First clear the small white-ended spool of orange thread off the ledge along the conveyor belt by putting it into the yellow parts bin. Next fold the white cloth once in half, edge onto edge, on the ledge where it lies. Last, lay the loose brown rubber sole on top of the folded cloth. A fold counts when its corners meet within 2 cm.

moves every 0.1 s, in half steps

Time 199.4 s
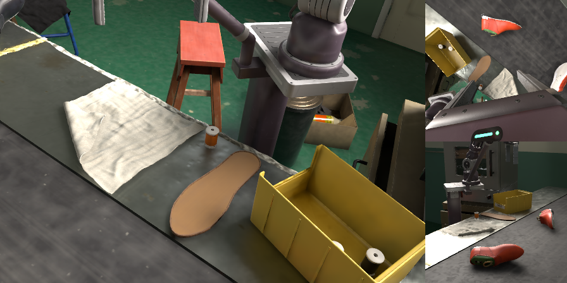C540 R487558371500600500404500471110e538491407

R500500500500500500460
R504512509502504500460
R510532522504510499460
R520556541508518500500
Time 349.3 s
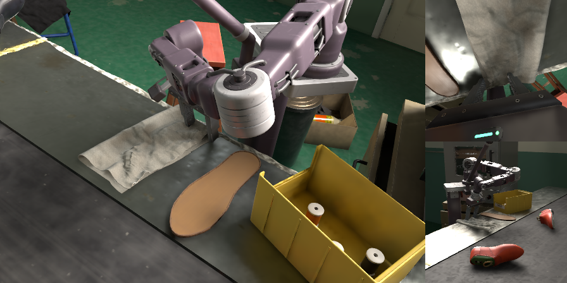C540 R510651437519595524424499565060e519579364

hold
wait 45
R500504500500500502495
R502504498
R504504497500500502490
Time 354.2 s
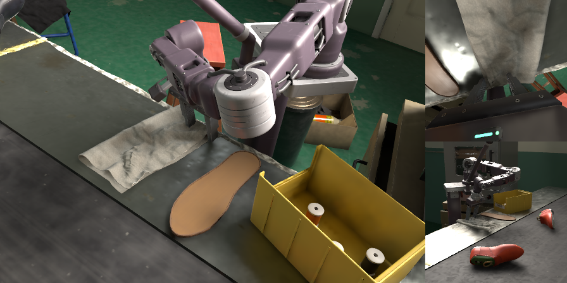C540 R510651437519595524424498565052e520579364

R503504495
R503504495
R505504495
hold
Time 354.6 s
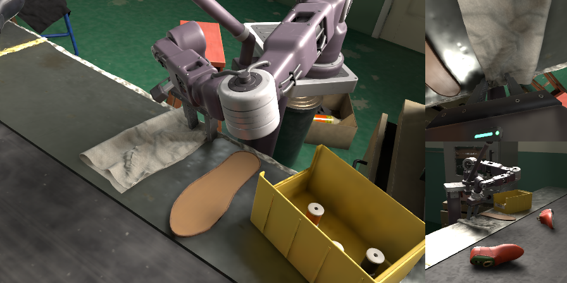C540 R511651436518595525424498565046e521579363

R504504497
hold
hold
R500504500502502502500
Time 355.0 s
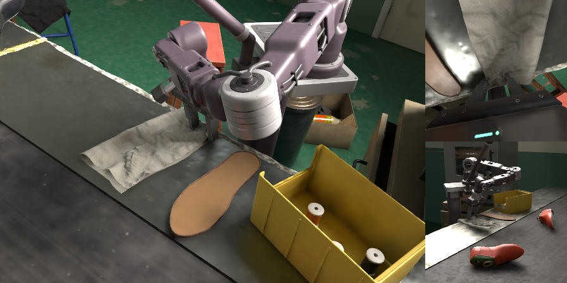C540 R511651436518595525424498565046e521579363

hold
R500502500503500504500
R500502500503500506500
R500500500505500505500
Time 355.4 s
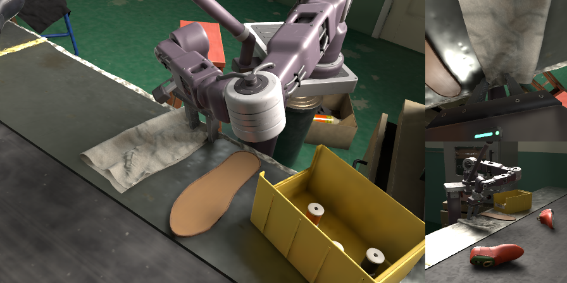C540 R512651436517595526424496565046e523579362

R500492500
R500482500500500500500
R500476500498500498500
R500478500
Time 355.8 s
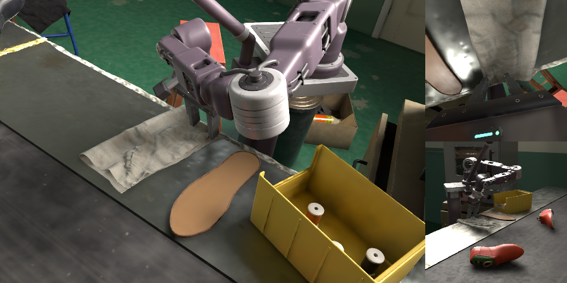C540 R512648435516595526424495565046e523577361

R500486500500500498500e496494501
Re498502500
hold
hold
